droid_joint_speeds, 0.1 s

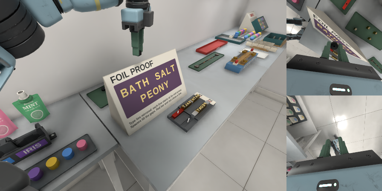R joints 117 82 -59 127 107 -111 78, 361 -383 984, 0 2 -100, -49 -87 -1, 26. L joints 146 23 -95 58 106 -106 127, 620 205 1071, -1 1 -100, 100 1 -1, 24. Torso joints 333. Base. Head 21 40. Camera 217 30 1242, 71 27 -65, 36 -93 0

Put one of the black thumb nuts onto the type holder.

[0.00, 0.00, 0.00, 0.00, 0.00, 0.00, 0.00, 0.76, -0.14, -0.40, -0.08, -0.02, 0.08, 0.26, 0.67, 1.00, -0.001, 0.000, 0.000, 0.00, 0.00, 0.00]
